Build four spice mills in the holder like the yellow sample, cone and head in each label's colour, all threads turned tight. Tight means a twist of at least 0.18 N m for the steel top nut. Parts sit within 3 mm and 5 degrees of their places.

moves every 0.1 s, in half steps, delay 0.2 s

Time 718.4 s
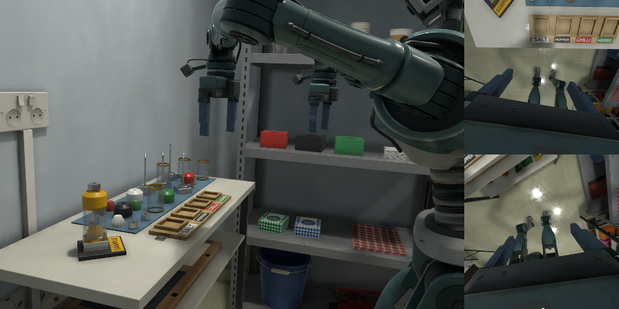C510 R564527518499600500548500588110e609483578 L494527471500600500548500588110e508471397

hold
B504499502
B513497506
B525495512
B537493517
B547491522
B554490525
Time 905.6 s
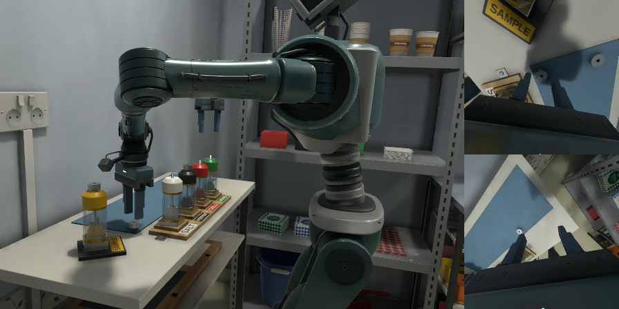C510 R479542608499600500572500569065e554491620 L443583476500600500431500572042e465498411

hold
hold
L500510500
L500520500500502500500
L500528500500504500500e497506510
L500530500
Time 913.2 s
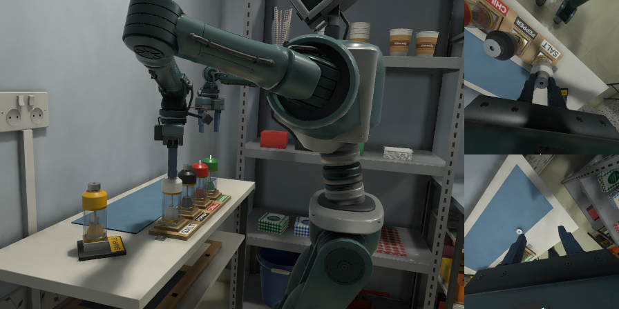C510 R479542608499600500572500569065e554491620 L466556478500600500504500400025e469478406

L500502500500610500500
L500502500500610500500
L500502500499610502500e499502504
L500502500499610502500
L500502500499610502500
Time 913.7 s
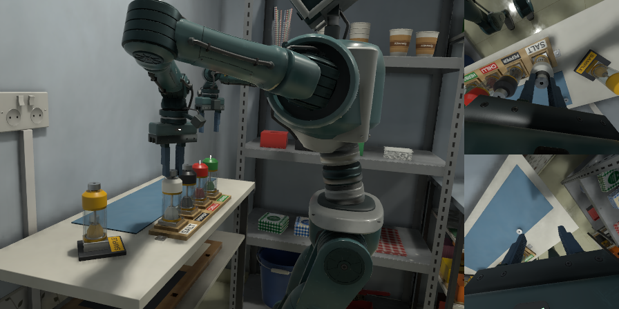C510 R479542608499600500572500569065e554490620 L467556478500600500415500447025e468480405

L500502500500608500500
L500502500500610500500e500502500
L500502500499610502500
L502502501499608502500
L502502501500610500500e499502504
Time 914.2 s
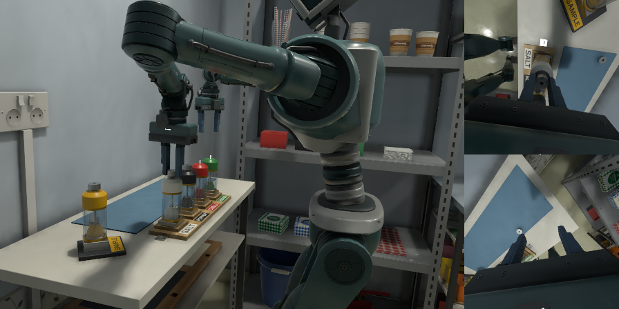C510 R479542608499600500572500569065e554491620 L467556478500600500411500546025e468480405

L500502500500610500500
L500502500500610500500
L500502500500610500500
L500502500499610502500e499502502
L500502500499610502500
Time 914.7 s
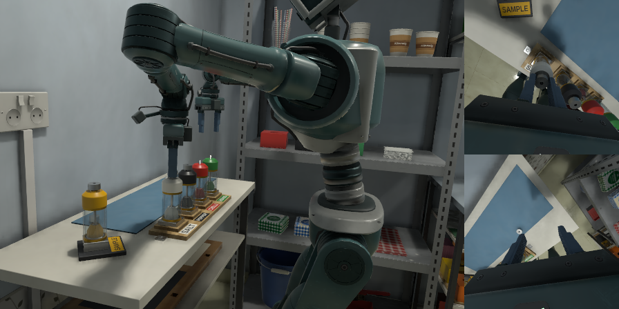C510 R479542608499600500572500569065e554491620 L467556478500600500496500600025e468481405

L501502498500608500500
L501502498498606499500e500502500
L500502500497602500500
L500502500499588502500
L500502500500552500500
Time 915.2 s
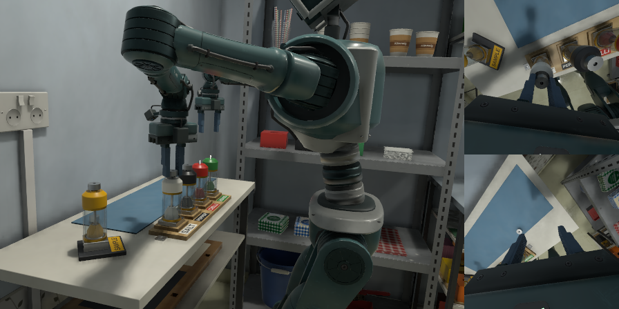C510 R479542608500600500572500569065e554490620 L467556478500600500583500555025e468482404

L498502499500518500500
hold
L500502500
L500502500499500502511
hold
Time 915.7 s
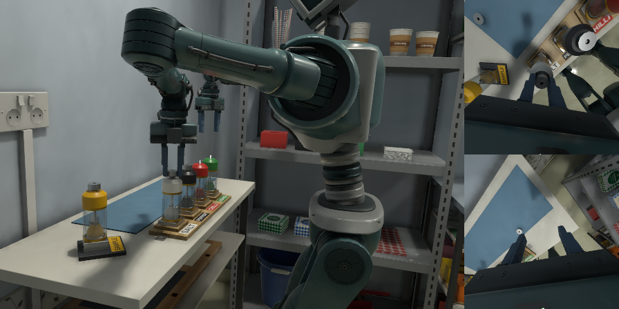C510 R479542608499600500572500569065e554491620 L467556478500600500597499525025e468483404

L500502500
hold
L500500500500494500500
L500500500500464500500
L500500500500430500500e500490503
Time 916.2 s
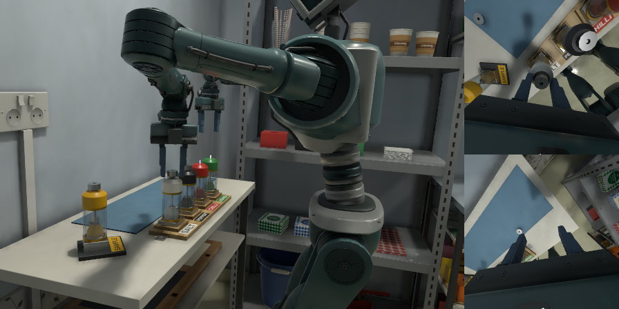C510 R479542608499600500572500569065e554491620 L467556478500600500597500525036e468483404

L500498500500408500500
L500498500502396501500
L500498500503392500500
L500498500501392498500e501494498
L500500500500390500500
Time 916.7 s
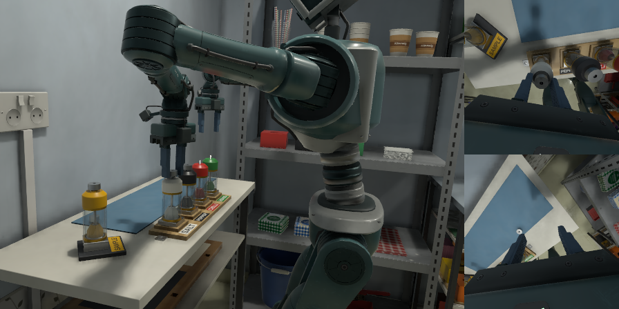C510 R479542608499600500572500569065e554490620 L467556478500600500552500585036e468482405

L500500503500390500500
L500500500500390500500e500496500
L500500500500390500500
L500500500502390501500e501494498
L500500500502390501500
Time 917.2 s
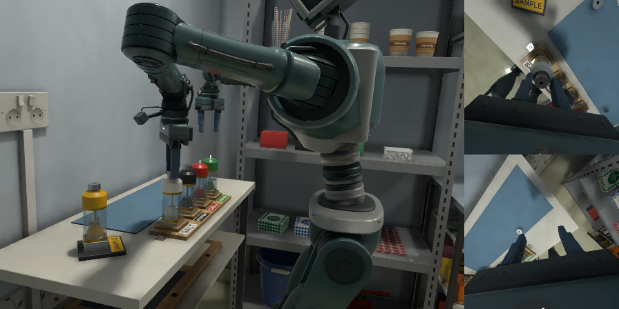C510 R479542608499600500572500569065e554490620 L467556478500600500452500588036e468481405

L500500500501392498500e501494498
L500500500501392498500
L500500500500390500500
L500500500500390500500e500492503
L500500500500390500500
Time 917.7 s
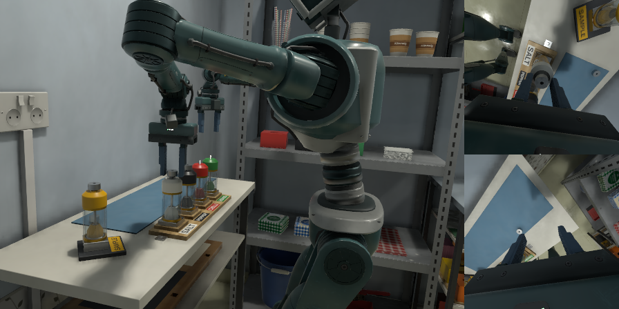C510 R479542608499600500572500569065e554490620 L467556478500600500400500503036e468480405

L500500500500390500500
L500500500502392501500
L500500500502392501500e503488500
L500500500500390500500
L500500500500390500500
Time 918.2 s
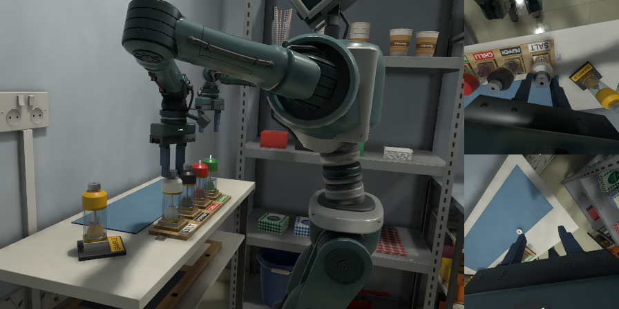C510 R479542608500600500572500569065e554490620 L467556478500600500447500415036e468479405

L500500500500390500500
L500500500501392498500e502490501
L500500500501402498500
L500498500500418500500
L500500500500452500500
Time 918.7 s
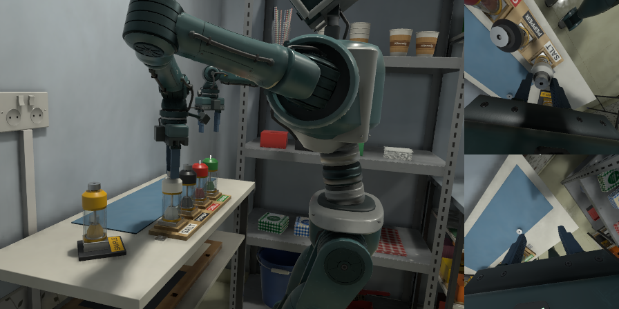C510 R479542608499600500572500569065e554490620 L467556478500600500546500411036e469477406

L500500500500482500500
hold
L500500500500502500464
L500500500500502500500
hold
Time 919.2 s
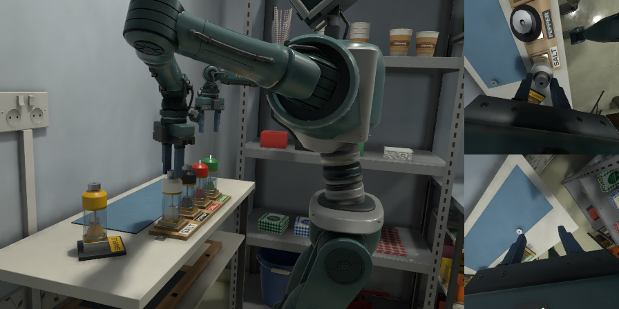C510 R479542608499600500572500569065e554490620 L467556478500600500571500429036e469476406

hold
L500500500500506500500
L500500500500536500500
L500500500500568500500
L500500500500590500500
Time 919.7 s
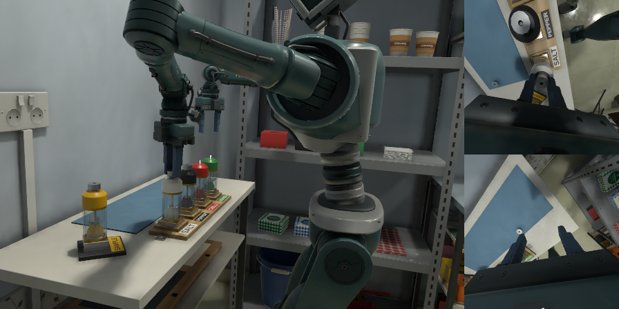C510 R479542608499600500572500569065e554490620 L467556478500600500566500425025e469476406

L500500500499604502500e499502504
L500502500499608502500
L500502500500610500500
L500502500500610500500e500504500
L500502500499608502500
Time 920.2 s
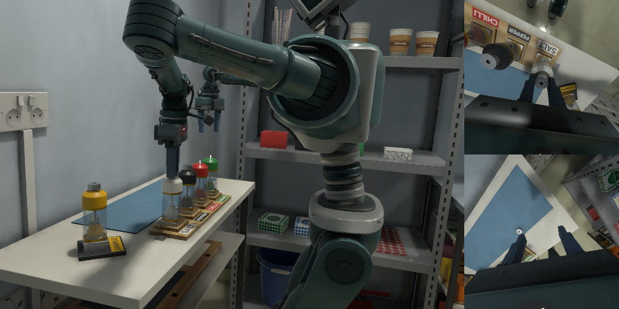C510 R479542608499600500572500569065e554490620 L467556478500600500480500402025e469478406

L500502500499610502500
L500502500498610499500
L500502500500608500500e499502504
L500502500500610500500
L500502500499610502500
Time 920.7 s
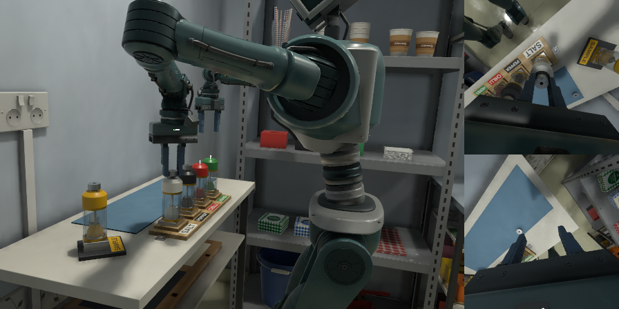C510 R479542608499600500572500569065e554491620 L467556478500600500405500468025e468480405

L500502500499610502500
L500502500500610500500e500502500
L500502500500608500500
L500502500499610502500
L500502500499610502500
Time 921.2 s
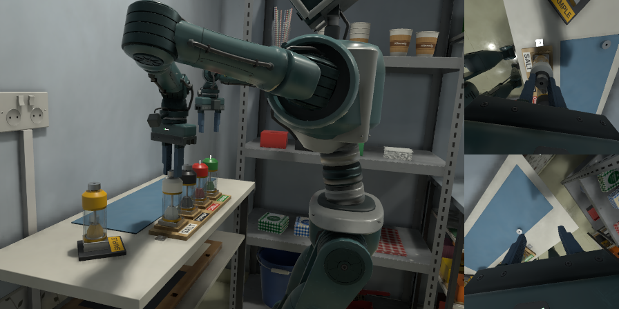C510 R479542608499600500572500569065e554491620 L467556478500600500424500566025e468480405

L500502500500608500500e500502500
L500502500500610500500
L500502500500610500500
L500502500500610500500
L500502500500610500500e500500500
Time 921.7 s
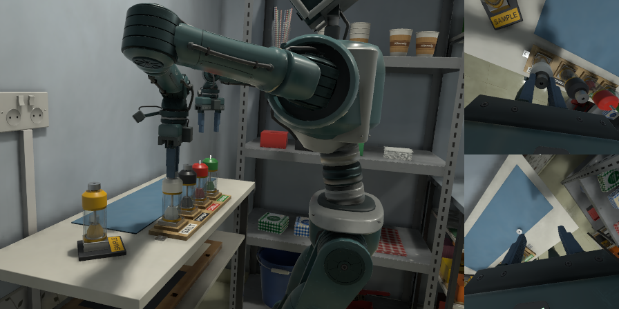C510 R479542608499600500572500569065e554490620 L467556478500600500519500598025e468481405

L500502500499608502500
L500502500499598502500
L498502499497582500500
L498502499498548499500
L498502499500516500500
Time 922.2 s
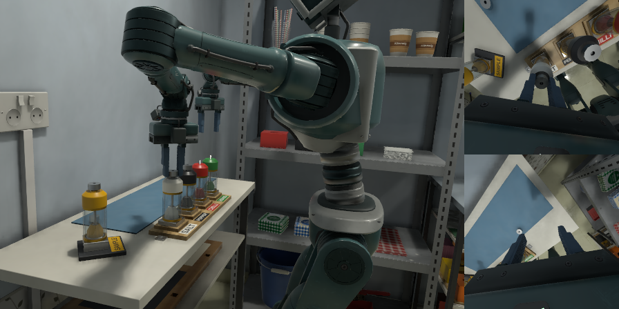C510 R479542608499600500572500569065e554490620 L467556478500600500592500539025e468483404

hold
L498502499499500502500
hold
L498502499500500500511
hold
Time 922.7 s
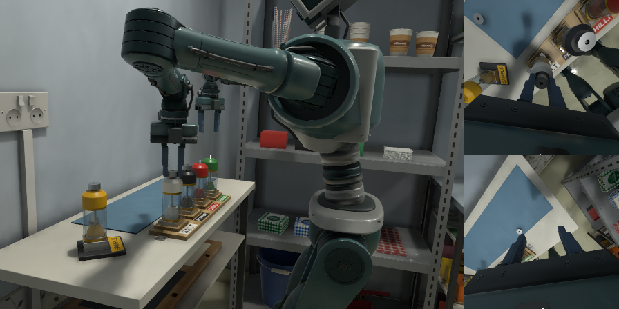C510 R479542608499600500572500569065e554490620 L467556478500600500597500525025e468483404

L500500500
hold
L500500500499494502500
L500500500500464500500
L500500500500432500500e500492503
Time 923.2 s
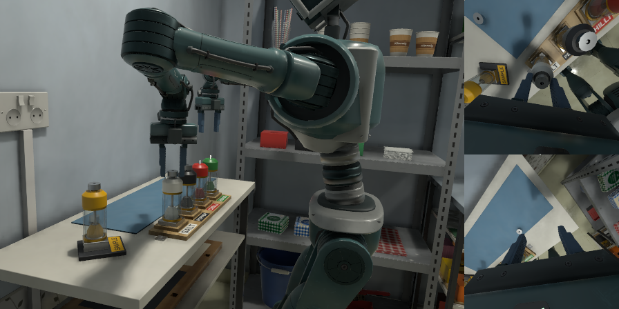C510 R479542608499600500572500569065e554490620 L467556478500600500597500526036e468483404

L500500500500408500500
L500498500500396500500
L500498500502392501500e501496498
L500500500502390501500
L500500500501390498500e500496503
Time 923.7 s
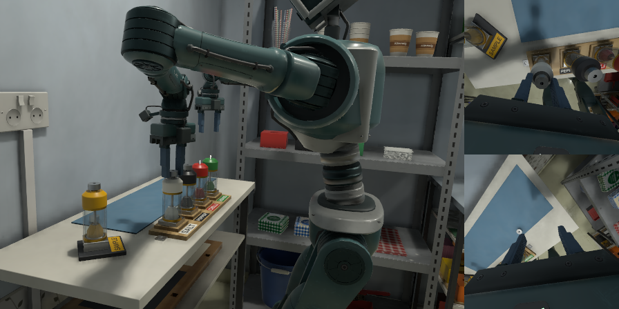C510 R479542608499600500572500569065e554490620 L467556478500600500552500585036e468482405

L500500500501390498500
L500500500500392500500
L500500500500392500500e500494503
L500500500500390500500
L500500500502390501500
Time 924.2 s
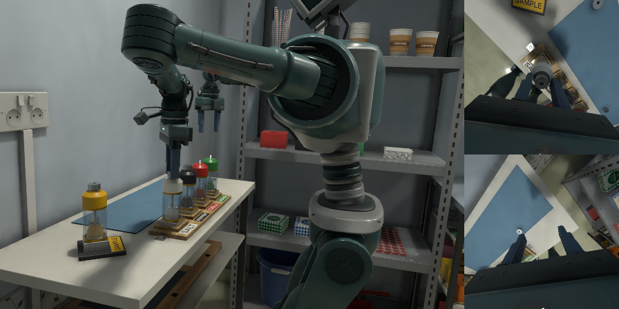C510 R479542608499600500572500569065e554490620 L467556478500600500452500588036e468482405

L500500500502390501500e501494498
L500500500501390498500
L500500500501392498500
L500500500500390500500e500492503
L500500500500390500500
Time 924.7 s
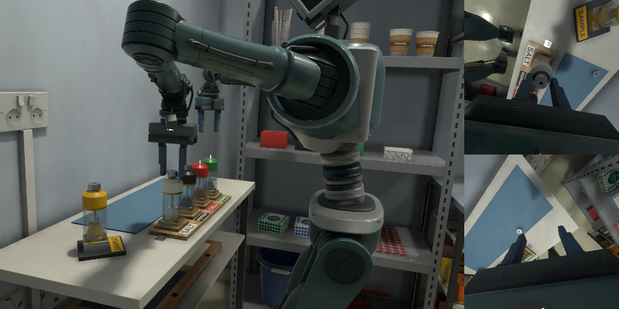C510 R479542608499600500572500569065e554490620 L467556478500600500400500503036e468480405

L502500501500390500500
L500500500500392500500e501492506
L500500500500392500500
L500500500502390501500
L500500500500390500500
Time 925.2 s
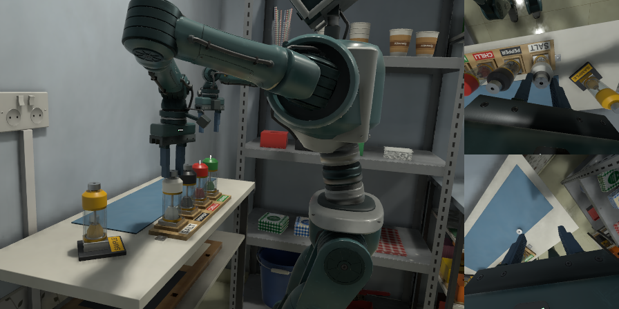C510 R479542608500600500572500569065e554490620 L467556478500600500447500415036e468479406

L500500500500390500500e500492503
L500500500500392500500
L500500500500402500500
L500500500500418500500e500492503
L500500500500452500500
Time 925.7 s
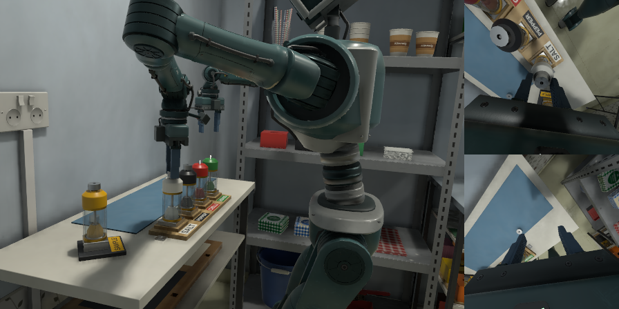C510 R479542608499600500572500569065e554490620 L467556478500600500546500411036e469477406

hold
L500500500500498500500
L500500500500500500464
hold
hold
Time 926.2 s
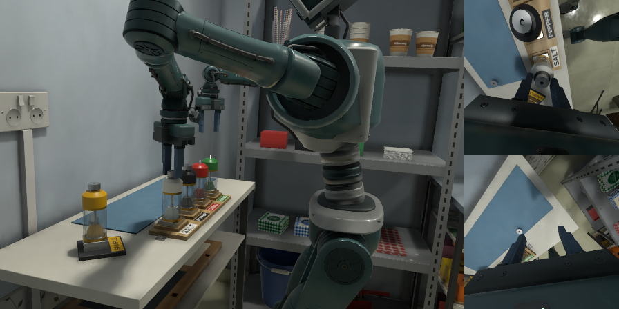C510 R479542608499600500572500569065e554490620 L467556478500600500570500429035e469476407

hold
L500500500500506500500
L500500500500536500500
L500500500500570500500
L500500500500592500500
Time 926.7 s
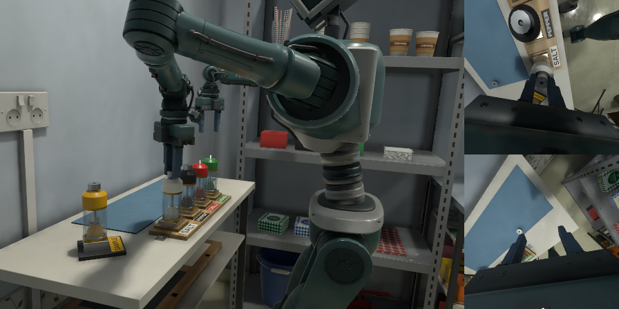C510 R479542608499600500572500569065e554490620 L467556478500600500566500425024e469476407

L500500500500604500500e500502500
L500500500498608499500
L500500500497608500500
L500500500499610502500
L500500497500610500500e501502498
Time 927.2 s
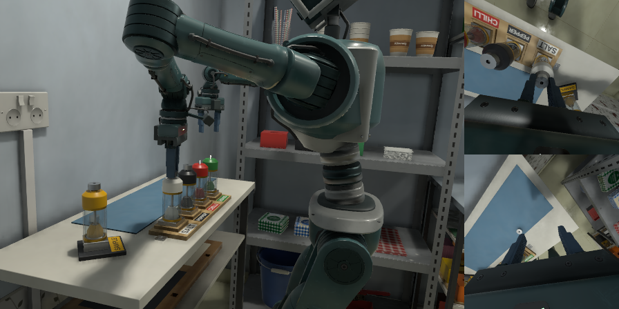C510 R479542608499600500572500569065e554490620 L467556478500600500480500402023e469478406

L498500499499610502500
L500500500499610502500
L500500500499608502500
L498502499499610502500e500498500
L498502499499610502500
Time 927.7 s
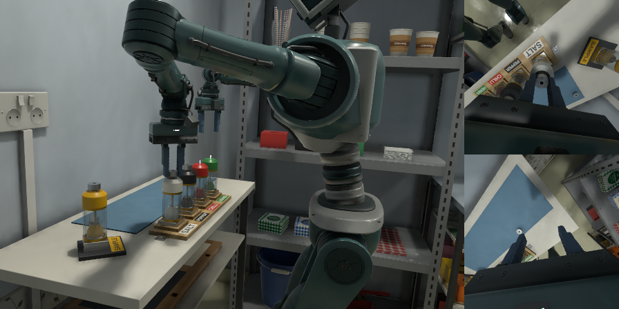C510 R479542608500600500572500569065e554490620 L467556478500600501405501468023e468480405

L498502499499610502500
L498502499499610502500
L498502499499610502500
L498502499499608502500e499500504
L498502499499608502500
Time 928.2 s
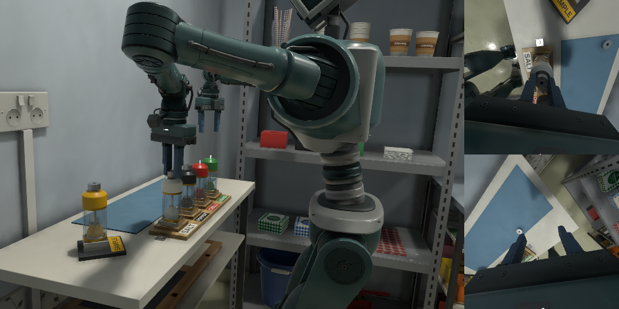C510 R479542608499600500572500569065e554490620 L467556478501600500425501566023e468481405

L500502500500610503500
L500502500500610503500
L500502500500610500500e500500500
L499502502500610500500
L500502500499608502500
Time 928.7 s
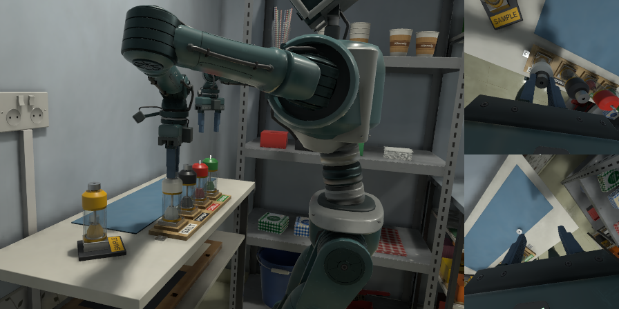C510 R479542608499600500572500569065e554490620 L467556478500600500519500598023e468482405

L500502500500608500500
L500502500500600500500e500500500
L500502500499584502500
L499502502499550502500
L499502502500516500500
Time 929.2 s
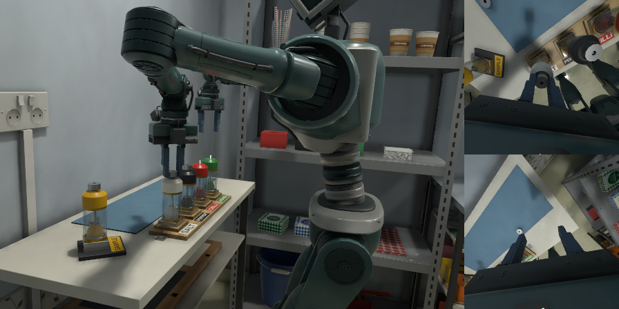C510 R479542608499600500572500569065e554490620 L467556478500600500592500538023e468483404

hold
L500502500
L500502500500500500513
hold
hold
hold
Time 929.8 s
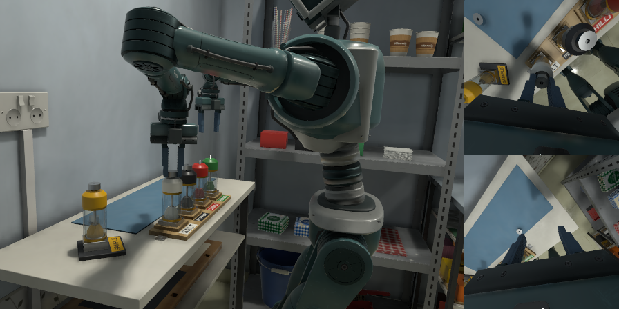C510 R479542608499600500572500569065e554490620 L467556478500600500597500524026e468483405

L500498500502494501500
L500498500502472501500
L500500500500446500500
L500500500500420500500e499494507
L500500500500400500500
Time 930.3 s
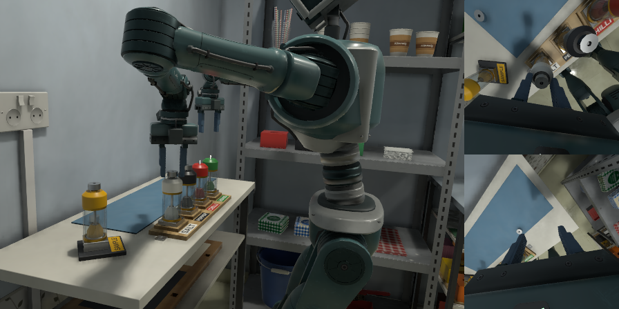C510 R479542608499600500572500569065e554490620 L467556478500600500594500533036e468483404

L500500500500392500500
L500500500501390498500e501494498
L500498500502390501500
L500498500500390500500
L500500500501392498500
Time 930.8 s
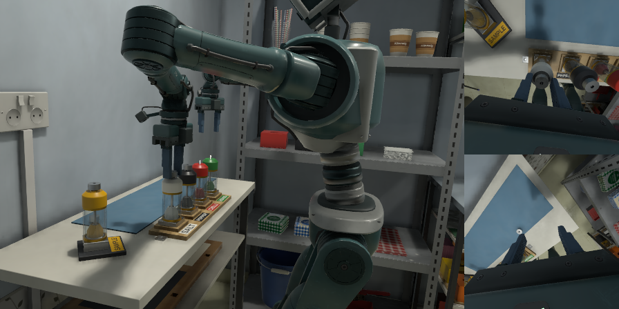C510 R479542608499600500572500569065e554490620 L467556478500600500531500595036e468482405

L500502500501390498500e501494498
L500502500500390500500
L500500500500392500500
L500498500502392501500
L500500500502390501500e502490501
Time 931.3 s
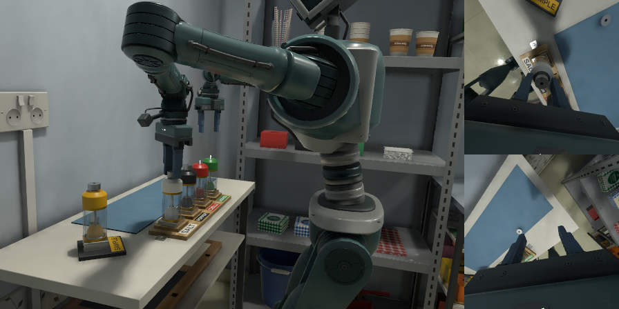C510 R479542608499600500572500569065e554491620 L467556478500600500433500574036e468481405

L500500500500390500500
L500500500500390500500
L500500500500390500500
L500500500501390498500e500496503
L500500500501392498500
